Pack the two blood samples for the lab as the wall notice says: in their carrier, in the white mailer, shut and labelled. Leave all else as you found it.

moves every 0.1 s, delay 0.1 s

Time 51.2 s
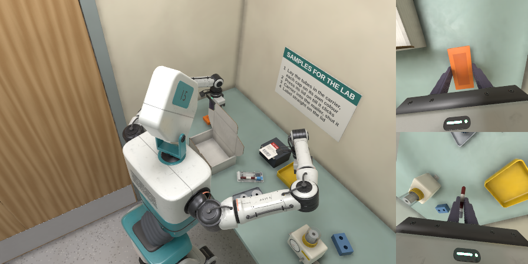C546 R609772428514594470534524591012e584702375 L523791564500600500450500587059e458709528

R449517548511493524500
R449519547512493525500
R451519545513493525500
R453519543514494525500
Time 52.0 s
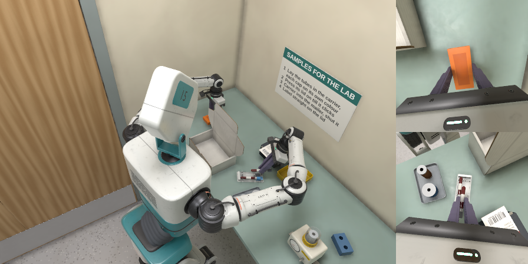C546 R572785462454589500506503600012e582721390 L523791564500600500450500587059e458709528

R494503506503499504500
R498501502501500501500
hold
hold
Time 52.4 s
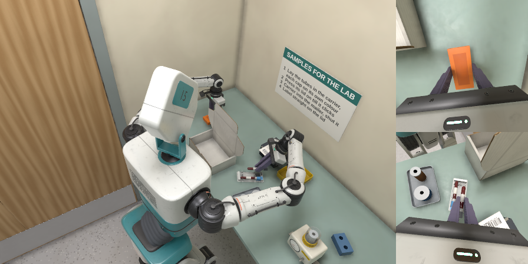C546 R571786463450587503505500600012e582723390 L523791564500600500450500587059e458709528

hold
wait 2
R494504500
R488508500
R484511500500499501500e500503497
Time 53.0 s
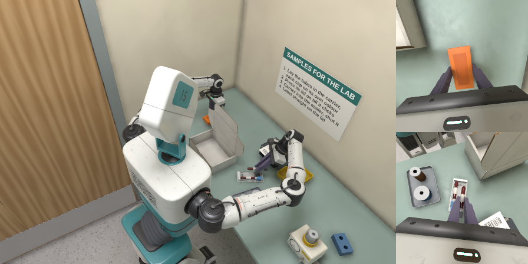C546 R570787463451587503505500600012e582723390 L523791564500600500450500587059e458709528

R484512500e500504498
R488512500e500505499
R494512500e500505500
R497511500
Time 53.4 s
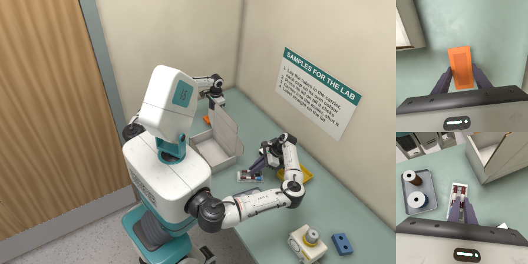C546 R563793463450587502504500600012e582726389 L523792564500600500450500587059e458709528

R499510500500500500506
hold
hold
R500500500
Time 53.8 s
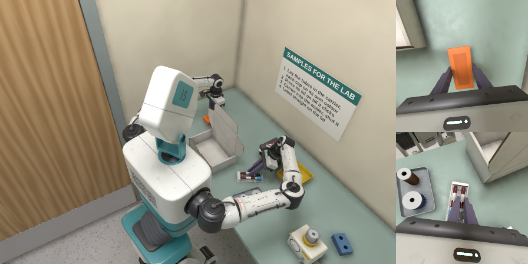C546 R563796463450586502504500600012e582727389 L523791564500600500450500587059e458709529

hold
hold
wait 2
R500491500 L508493496500501498500
R502481499 L519485490500501496500
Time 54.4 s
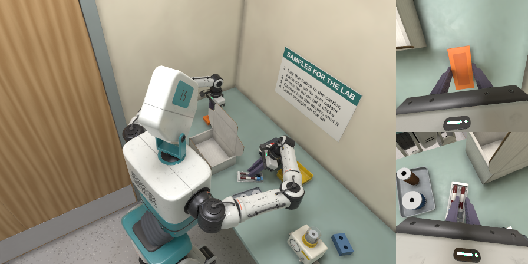C546 R563796463450586502504500600018e582727389 L523791564500600500450500587059e458709529

R509471493500501500500 L532476483500502494500
R518467485500502500500 L541469476500503492500
R530469475500504500500 L546465471499504491500
R539474466500505500500 L546465467499504491500e517485489
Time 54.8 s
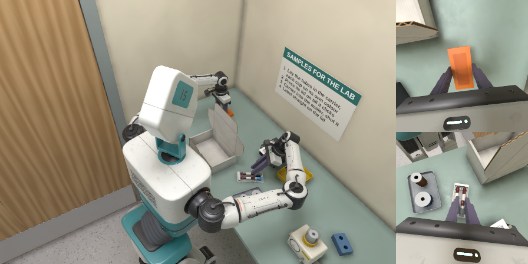C546 R568783459450587503506500600018e584720382 L538780556510599500454505589059e463704526

R545478462500506500500 L545466464499504492500e518484487
R546481461499508500500 L543467460498504492500e518486487
R545484462499509500500 L540470457498504493500
R542487465500510500500 L538472454498505494500
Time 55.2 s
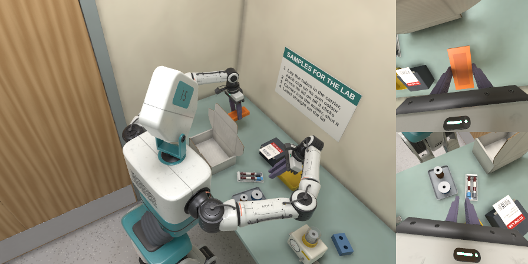C546 R585775445451587508516500599018e586718371 L555767542521598497460511591059e469699521

R533490473500509500500 L536475450497505495500
R523492482500508500500 L532479447497505495500e518490484
R511495491 L528483444498506496500e518488482
R503499497 L524486441498507498500e519492480
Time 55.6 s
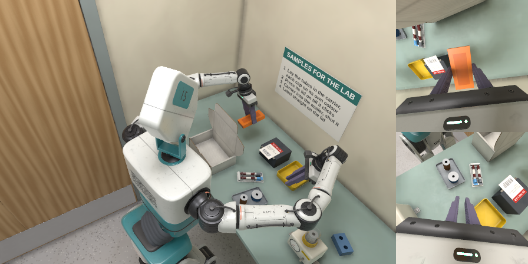C546 R600770432452586516530500595018e586716362 L571755517528596491469518593059e479694512

R500501500499500500500 L519493438498508500500e519496480
L514499437498508501500e518496480
L508504436499508502500
R500500500 L502510436500508503500
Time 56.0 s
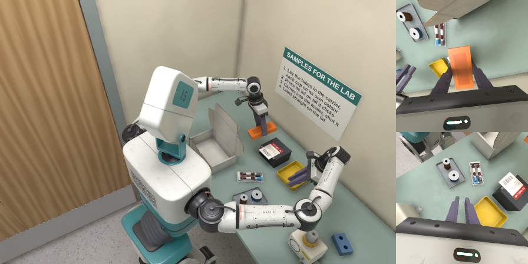C546 R601770432452587515530500595018e586716363 L579753490526595486479520596059e487692503

L496517438502509505500
L490522441503509507500e517500476
L484527444504509508500e516500475
L480531448505509508500e515503476
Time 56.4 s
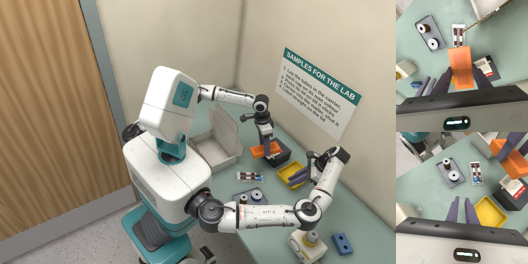C546 R601770432452587515530500595018e586716363 L576761463516598487491515598059e494692493

L476535455507509508500e516505475
L475535462508508508500e514505475
L479529472507506507500e512508479
L485520482505504505500e508509487
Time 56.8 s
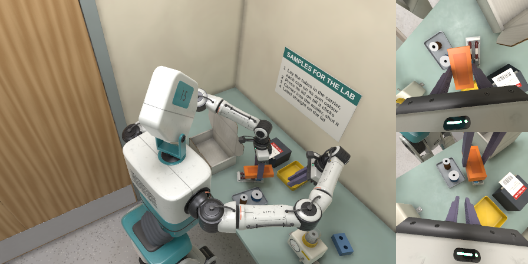C546 R601769432452587515530500595018e586716363 L566776445503600496502503600059e500695482

L492510492e504507496
L497503498500501501500e501503500
hold
hold
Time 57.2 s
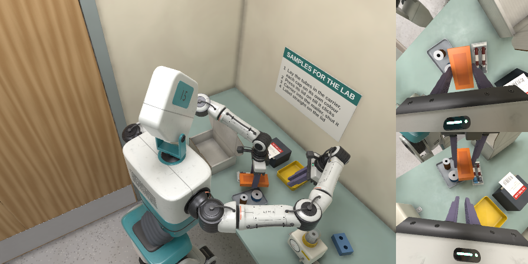C546 R601770432452587515530500595018e586716363 L563780441500600500505500600059e501696481

hold
hold
hold
Le501505502
L500500499e502516507
